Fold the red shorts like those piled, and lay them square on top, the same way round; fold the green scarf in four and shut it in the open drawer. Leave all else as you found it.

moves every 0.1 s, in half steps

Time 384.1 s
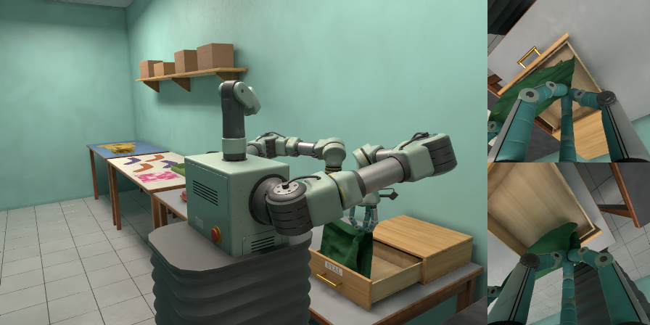C512 R590618531500600500442500419000t500491643i508502642m495502641e605544464 L573618569499600500458500591001t500507642i514497643m499496641e516559610

hold
hold
hold
hold
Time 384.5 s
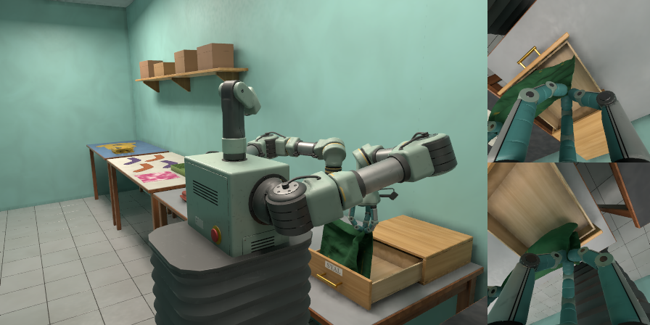C512 R590618531500600500442500419000t500491643i508502642m495502641e605544464 L573618569499600500458500591001t500507642i514497643m499496641e516559610

hold
hold
hold
hold
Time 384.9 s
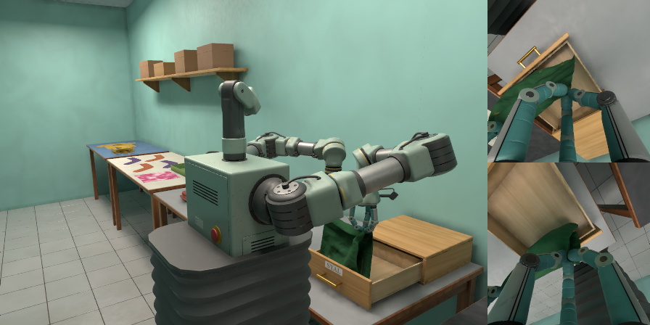C512 R590618531500600500442500419000t500491643i508502642m495502641e605544464 L573618569499600500458500591001t500507642i514497643m499496641e516559610

hold
hold
hold
hold
hold
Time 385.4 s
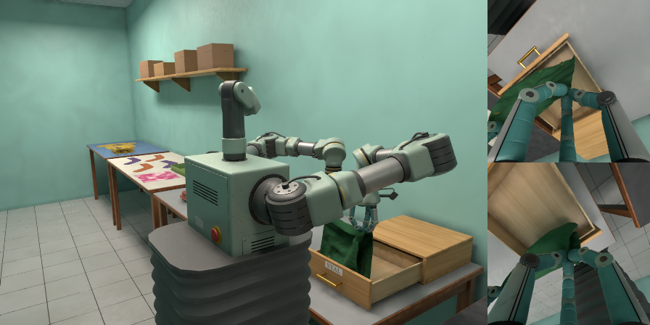C512 R590618531500600500442500419000t500491643i508502642m495502641e605544464 L573618569499600500458500591001t500507642i514497643m499496641e516559610

R500504500 L500506500
R502514502 L502514502500502498500
R508524503 L506526504
R513530507502500498500 L512530505
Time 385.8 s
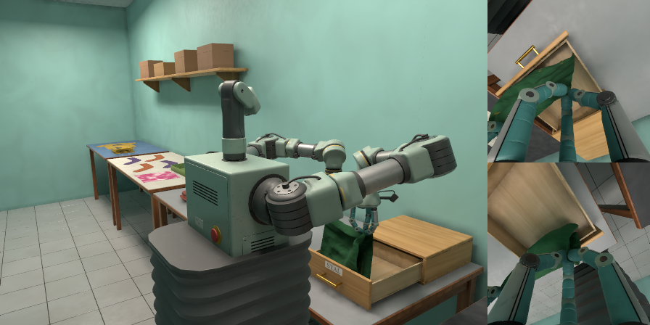C512 R591620531500600500442500419000t500491643i508502642m495502641e605545464 L574620569500600500459500591001t500507642i514497643m499496641e516560610

R521528510504500496500 L521530508502500496500
R527526512504500494500e501514512 L527526512503500492500
R535520513503500492500 L533520515505500490500
R539516517505500490500 L537518517505500490500
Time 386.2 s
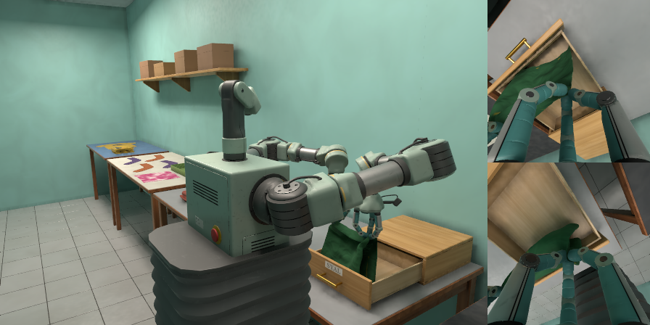C512 R596625534503600501442503419000t500491643i508502642m495502641e605547465 L579624571504600501459500591001t500507642i514497643m499496641e517563609

R542516519505500490500 L542516519505500490500
R542516519505500490500 L542516519505500490500
R541520517505500490500 L541518517505500490500
R539520515505500490500 L539520517505500490500
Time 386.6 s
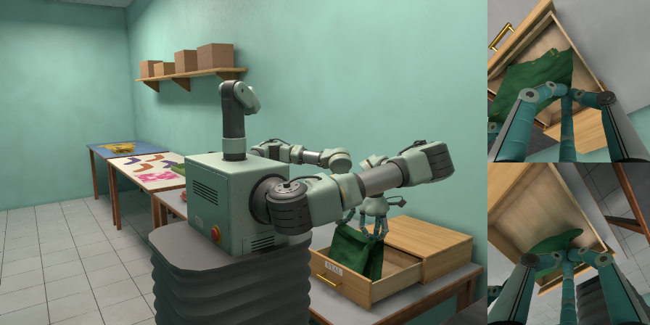C512 R603628537508600504442508419000t500491643i508502642m495502642e605549467 L586627574509600504459500591001t500507643i514497643m499496641e519565608

R537522515505500490500m528485474 L537522517505500490500
R535524515505500490500 L535524515503500490500
R535524515505500490500 L535524515503500490500
R533526515505500490500 L533526515505500490500
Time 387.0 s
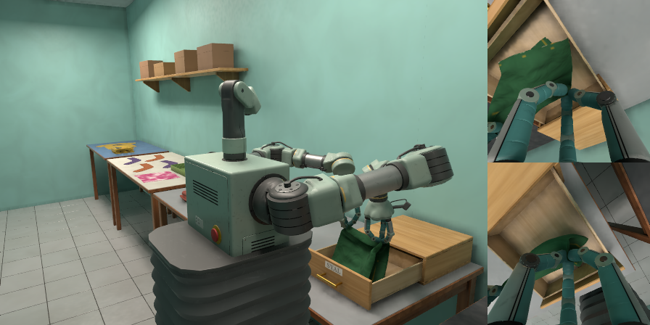C512 R609632539514599507443513419000t500491643i508502642m495502642e605552468 L592632577514599506459500591001t500507643i514497643m499496641e521568607

R533528515505500490500 L533526514505500490500
R533528514505500490500 L533528515505500490500
R533530514505500490500 L533528514505500490500
R531530514505500490500 L531530514505500490500
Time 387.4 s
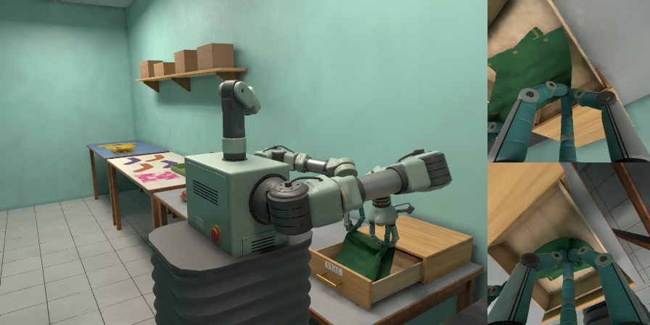C512 R614636542519598509444518419000t500491643i508502642m495502642e606555469 L597636580519598508459500591001t500507643i514497643m499496641e522572605

R529532514505500490500 L531532514505500488500
R531532514505500488500 L529532514505500488500
R529534512505500488500 L529534514505500488500
R529534512505500488500 L527532512505500490500
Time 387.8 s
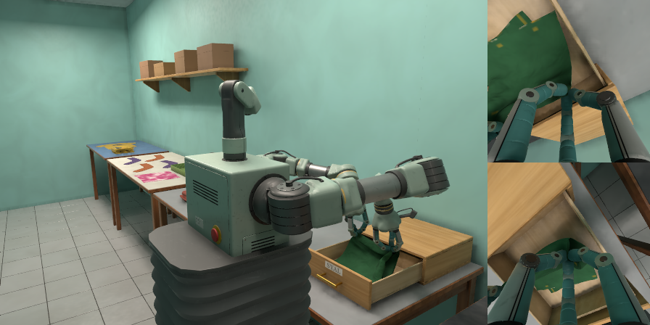C512 R619642544525596511445524420000t500491643i508502642m494502642e606559471 L602642582525596511459500591001t500507643i514497643m499496641e523576604

R527534512505500488500 L527534512505500488500
R525534512505500490500 L525534510505500490500
R521530510505502490500 L521530510505500490500
R515524507 L517526507503500492500
